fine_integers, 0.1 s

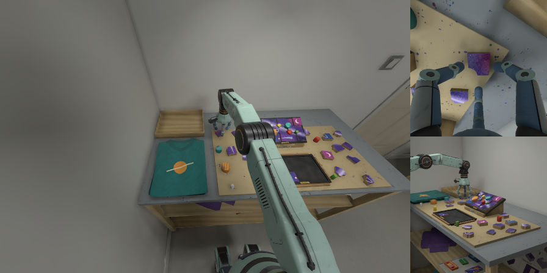R 683 59 44, 0 0 -100, 100 -8 0, 61, tips 0 -39 147, 33 19 147, -33 19 146. Base. Camera 52 205 678, 68 -4 -74, -6 -100 0
68337,5922,4404,23041,21345,-66,6082,0,-3857,14696,3325,1917,14679,-3320,1908,14644,0,0,0

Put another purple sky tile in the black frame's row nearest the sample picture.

68391,5868,3099,23030,21342,-48,5830,0,-3657,14696,3307,1898,14677,-3220,1908,14644,-19,-15,0
